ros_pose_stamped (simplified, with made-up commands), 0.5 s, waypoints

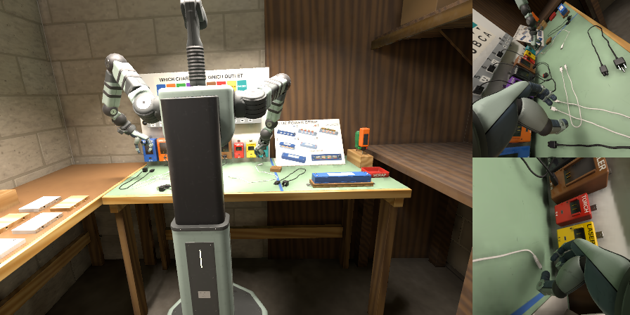R 532 -264 56, 18 -24 -95, 80 60 0, 13, tips 14 21 91, 14 58 91, 6 36 62, -8 34 56. L 334 381 175, 0 1 -100, -41 91 0, 38, tips 13 -14 104, 20 -65 105, 6 -65 105, -8 -34 55. Base. Camera -906 -188 447, 97 5 -25, 4 -100 -5
right_pose: {position: {x: 0.5317, y: -0.2638, z: 0.0558}, orientation: {x: 0.441, y: 0.885, z: -0.067, w: 0.137}}
right_gripper: {position: 0.0135}
right_thumb: {thumb_x: 0.0139, thumb_y: 0.0210, thumb_z: 0.0905}
right_index: {index_x: 0.0142, index_y: 0.0578, index_z: 0.0914}
right_middle: {middle_x: 0.0056, middle_y: 0.0363, middle_z: 0.0619}
right_ring: {ring_x: -0.0081, ring_y: 0.0340, ring_z: 0.0558}
left_pose: {position: {x: 0.3342, y: 0.3808, z: 0.1754}, orientation: {x: -0.212, y: 0.977, z: 0.002, w: 0.001}}
left_gripper: {position: 0.0383}
left_thumb: {thumb_x: 0.0126, thumb_y: -0.0140, thumb_z: 0.1044}
left_index: {index_x: 0.0200, index_y: -0.0650, index_z: 0.1051}
left_middle: {middle_x: 0.0055, middle_y: -0.0649, middle_z: 0.1049}
left_ring: {ring_x: -0.0083, ring_y: -0.0340, ring_z: 0.0552}
base: {forward: 0.0000, left: 0.0000, turn_left: 0.000}

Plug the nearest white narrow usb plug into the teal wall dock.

right_pose: {position: {x: 0.5654, y: -0.2648, z: 0.0121}, orientation: {x: 0.423, y: 0.855, z: -0.134, w: 0.268}}
right_gripper: {position: 0.0133}
right_thumb: {thumb_x: 0.0139, thumb_y: 0.0203, thumb_z: 0.0902}
right_index: {index_x: 0.0136, index_y: 0.0575, index_z: 0.0915}
right_ring: {ring_x: -0.0081, ring_y: 0.0340, ring_z: 0.0561}
left_pose: {position: {x: 0.3345, y: 0.3812, z: 0.1751}, orientation: {x: -0.212, y: 0.977, z: 0.002, w: 0.001}}
left_gripper: {position: 0.0379}
left_index: {index_x: 0.0200, index_y: -0.0648, index_z: 0.1051}
left_middle: {middle_x: 0.0058, middle_y: -0.0651, middle_z: 0.1047}
left_ring: {ring_x: -0.0083, ring_y: -0.0340, ring_z: 0.0553}
base: {forward: 0.0000, left: 0.0001, turn_left: 0.000}
